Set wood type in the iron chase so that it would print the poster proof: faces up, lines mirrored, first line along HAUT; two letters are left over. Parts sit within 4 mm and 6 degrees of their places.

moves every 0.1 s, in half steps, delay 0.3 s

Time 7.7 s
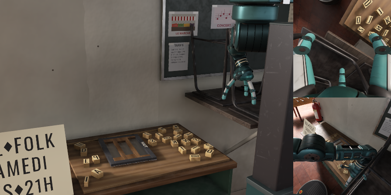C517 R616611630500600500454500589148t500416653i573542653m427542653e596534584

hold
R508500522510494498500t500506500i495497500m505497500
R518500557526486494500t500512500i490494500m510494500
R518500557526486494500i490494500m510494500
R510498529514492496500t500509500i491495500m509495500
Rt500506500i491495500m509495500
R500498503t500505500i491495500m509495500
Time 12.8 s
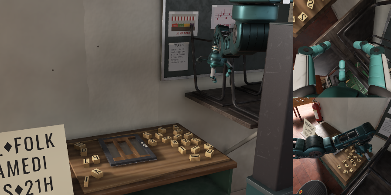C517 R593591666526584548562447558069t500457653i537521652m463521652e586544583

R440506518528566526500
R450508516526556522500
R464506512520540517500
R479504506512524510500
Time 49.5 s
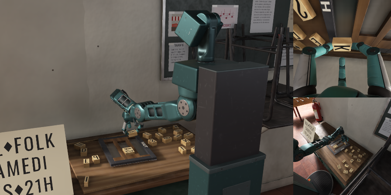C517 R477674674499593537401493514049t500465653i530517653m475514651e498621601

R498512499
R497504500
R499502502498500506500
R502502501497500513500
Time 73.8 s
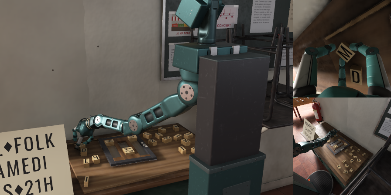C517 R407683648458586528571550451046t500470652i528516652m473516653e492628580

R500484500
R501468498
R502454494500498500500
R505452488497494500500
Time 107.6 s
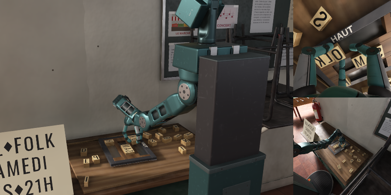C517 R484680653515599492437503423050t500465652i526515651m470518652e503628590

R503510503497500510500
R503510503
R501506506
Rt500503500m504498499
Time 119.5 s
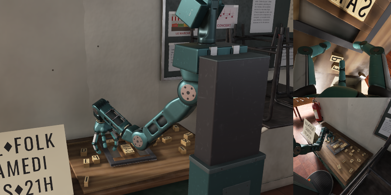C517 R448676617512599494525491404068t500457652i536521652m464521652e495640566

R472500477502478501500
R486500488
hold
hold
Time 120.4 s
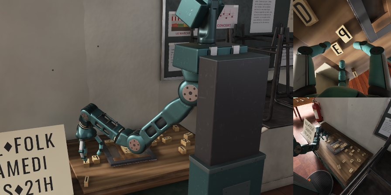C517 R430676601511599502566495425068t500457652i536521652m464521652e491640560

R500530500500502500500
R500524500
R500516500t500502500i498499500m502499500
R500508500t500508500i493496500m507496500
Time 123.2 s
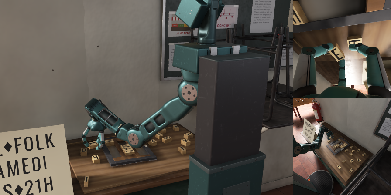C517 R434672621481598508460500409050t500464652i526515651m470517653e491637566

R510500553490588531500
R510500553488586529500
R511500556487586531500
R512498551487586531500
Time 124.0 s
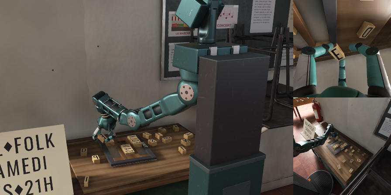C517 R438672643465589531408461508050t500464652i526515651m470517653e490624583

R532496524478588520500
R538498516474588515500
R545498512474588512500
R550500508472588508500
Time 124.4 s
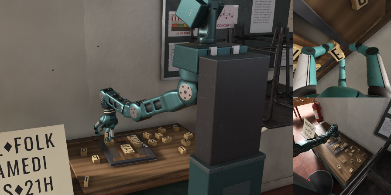C517 R443671651473588540450452572050t500464652i526515651m470517653e492617591

R557502506472588505500
R560504503473584501500
R558508499473578498500
R545510499478562498500
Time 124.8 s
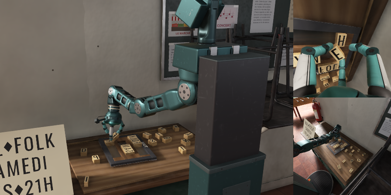C517 R453671654492594533511468594050t500464652i526515651m470517653e498614597

R533510498484544500500
R518512497492526501500
R507510498
R503506500
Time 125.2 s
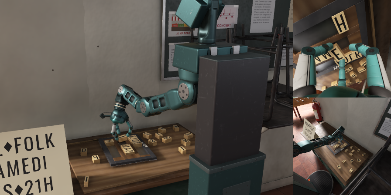C517 R465673653506598517558483580050t500464652i526515651m470517653e504614601

hold
R500500500498500499500
R500500500
hold
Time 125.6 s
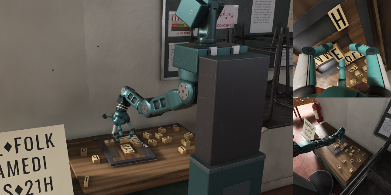C517 R466675653507599514564485576050t500464652i526515651m470517653e506616601

hold
R500508497503500500500
R498516496506500499500
R498520496
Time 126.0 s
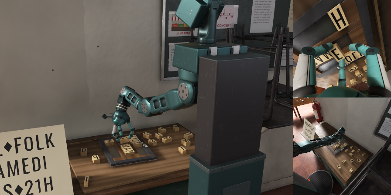C517 R466675653508599513564485576050t500464652i526515651m470517653e506615601

R498518499
R500514500
R498506499
R500502497498500506500
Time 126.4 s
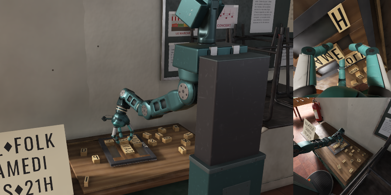C517 R466678653508598516564483575050t500464652i526515651m470517653e506618600

R501502498495500512500
R504504498496500515500
R506508499494500516500
R504510498
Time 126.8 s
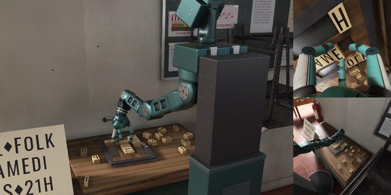C517 R466680652505599514564486575050t500465652i526515651m470518653e506618600

R501510498
R501508496
Rt500502500m504497499
Rt500501500m501499500
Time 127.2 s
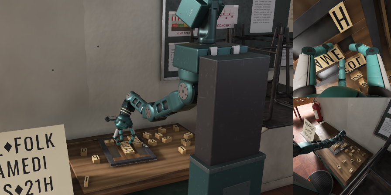C517 R467681652497599511565493576050t500465652i526515651m470518653e510621600

R501502498t500499500m499500500
Ri501501500m498501500
Rt500498500i502501500m498501500
Rt500498500i503502500m498501500
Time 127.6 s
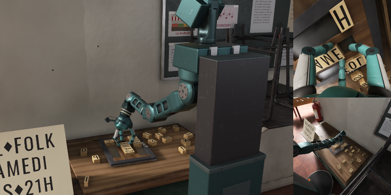C517 R467682652497599511565493576050t500464652i526515651m470518653e510622600

Rt500497500m498501500
Rm498501500
Rm498501500
Rt500498500m498501501
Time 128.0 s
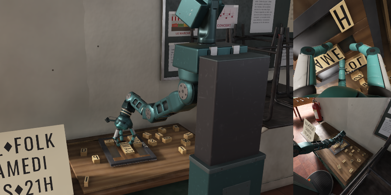C517 R467682652497599511565494576054t500463652i528516651m468518652e510622600

Rm498501501
Rm498501501
Rm497502501
R500500500
R500488500
R502476501t500502500
R510472501499506502500i503502500m500500499
R521476499499512502500t500498500i507504501m498501499
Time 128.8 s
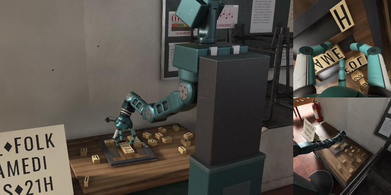C517 R467682651497599511565493576058t500460652i529517651m466520653e510622599

R544488495497522500500t500496500i508504501
R566496493496534499500
R590500486496544499500
R603500482497552500500
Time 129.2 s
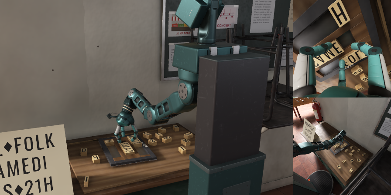C517 R471676651497599511570494572062t500461652i532519652m465520652e512624599

R610502480498558499500
R611502483498560499500
R611502483498558499500
R611502483498558499500
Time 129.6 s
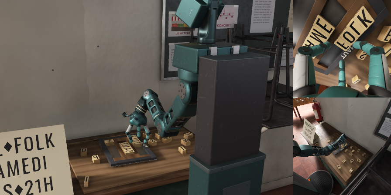C517 R488676649500600509588496548068t500458652i536521652m463521652e524637592

R609500482498560499500
R610500480500560497500
R610502480501558498500
R609502482503558497500
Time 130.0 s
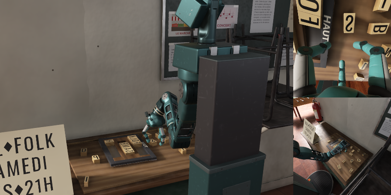C517 R515676645504600507600496500068t500458652i537521652m463521652e536647583

R598500485503554497500
R584500487501546498500
R559502489501534498500
R535502493500520497500
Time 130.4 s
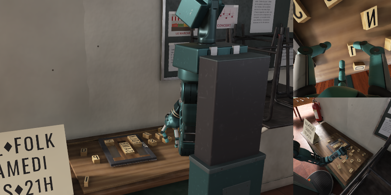C517 R539677641507600505590496457068t500458652i537521652m463521652e546653575

R515500497500508497500
hold
R500500500
R500500500500500500500
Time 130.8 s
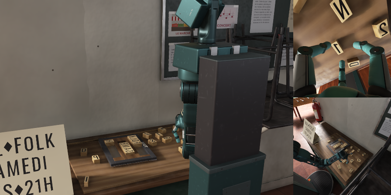C517 R551677639509600504578496438068t500458652i537521652m463521652e550654571

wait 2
R499512502500502500500
R499524504
R500530503498502499500
R500528503
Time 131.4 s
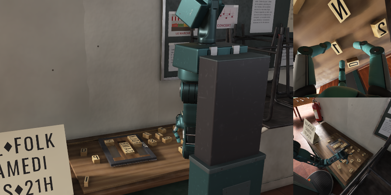C517 R551677639509599504578495437068t500458652i537521652m463521652e550654571

R500522503
R500516500t500502500i498499500m502499500
Rt500507500i493496500m507496500
R500502500t500511500i490494500m510494500
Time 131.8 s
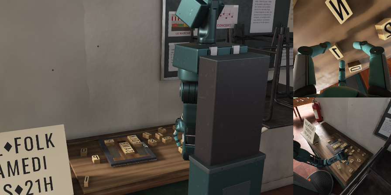C517 R551683640510599503577494436068t500458652i537521652m463521652e549655569

Rt500501500i498499500m503498500
Rt500502500i496498499m504498499
Rt500504499i496498499m505497498
hold
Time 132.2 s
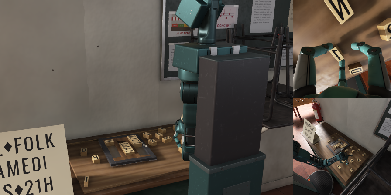C517 R551684640510599503577494436057t500464652i531518652m468518652e549656568

hold
hold
hold
R500498500
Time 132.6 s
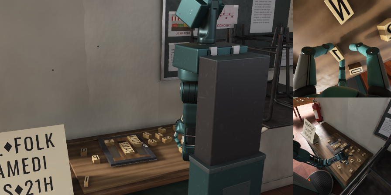C517 R551685640510599503577495436051t500465652i526515651m470518652e549656568

R500484500
R500468500
R495454503501496498500
R485450508503488497500
R465462520504472495500
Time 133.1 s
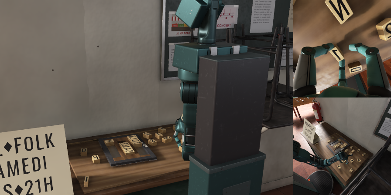C517 R551682640510599503577495436050t500465652i526515651m470518652e549655569

R445480532508456494500
R420492543512438489500
R401494550516426484500
R393492554515420482500
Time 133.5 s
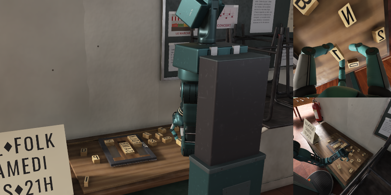C517 R546673643512599508586494449050t500465652i526515651m470518652e548653574

R394492555514420477500
R394492558512420476500
R396494559512418473500
R399496559509416471500
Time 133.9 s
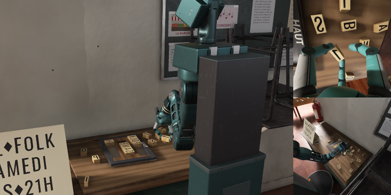C517 R524672654515595526599484500050t500465652i526515651m470518652e540649581

R401498556504414467500
R406496547503412466500
R414496535498414467500
R425492521494414466500
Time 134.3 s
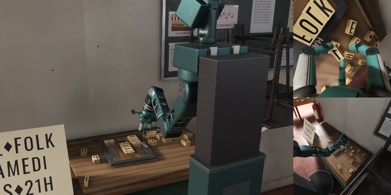C517 R502671667514590542575463555050t500465652i526515651m470518652e527638592

R435488509494412466500
R446486496494412466500
R452482489491412467500
R457476483488410467500
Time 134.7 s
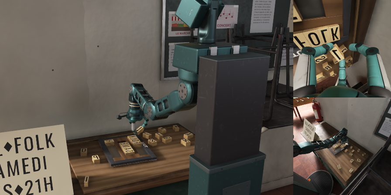C517 R484670674507588547515452587050t500465652i526515651m470518652e512620602

R461470478487410469500
R464468475486412467500
R465464471483412467500m505499499
R463458466482414469500
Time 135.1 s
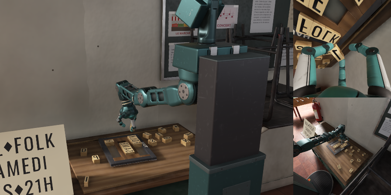C517 R473665671498590543447463576050t500465652i526515651m470518652e501604604

R464454462479414469500
R461448457475412471500m505499499
R459444453473412473500m505499499
R457444449471414476500m505499499
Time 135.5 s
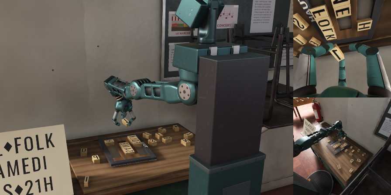C517 R466657664496596529405488528050t500465652i526515651m470518652e492594601

R458446447468416479500m505499499
R463446451470422480500m505499499
R469454459474432484500m505499499
R480466471483452489500m505499499
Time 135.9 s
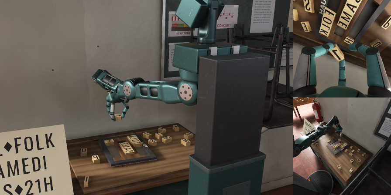C517 R457645653503600508407506464050t500465652i526515651m470518652e485592595

R490480484490472494500m505499499
R495492493494488498500m505499499
R498496499498496499500m505499499
Rm505499499
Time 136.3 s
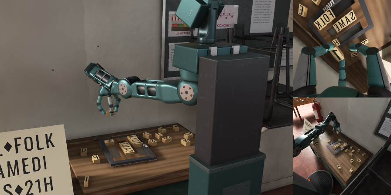C517 R451636645514599495432506427050t500465652i526515651m470518652e480590591

Rm505499499
Rm505499499
R500508500m505499499e500508500
R500520500m505499499e500518500
R500532500m505499499e500530500
